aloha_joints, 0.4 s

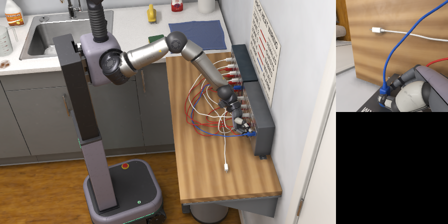R joints 119 11 -30 82 -71 -23 -72, 500 -556 106, 35 -94 -3, -19 -4 -98, 2, tips 17 30 104, 13 51 105, 5 38 53, -8 36 47. Torso joints 846. Base. Camera -173 -1566 1328, 23 70 -68, 93 -35 -5
[2.084, 0.198, -0.531, 1.440, -1.231, -0.401, -1.263, 0.03, 0.017, 0.030, 0.104, 0.013, 0.051, 0.105, 0.005, 0.038, 0.053, -0.008, 0.036, 0.047, 0.846, 0.000, 0.000, 0.000]

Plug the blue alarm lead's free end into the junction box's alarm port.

[2.073, 0.233, -0.498, 1.378, -1.211, -0.436, -1.328, 0.00, 0.018, 0.061, 0.087, 0.020, 0.020, 0.087, 0.005, 0.038, 0.053, -0.008, 0.036, 0.047, 0.846, 0.000, 0.000, 0.000]
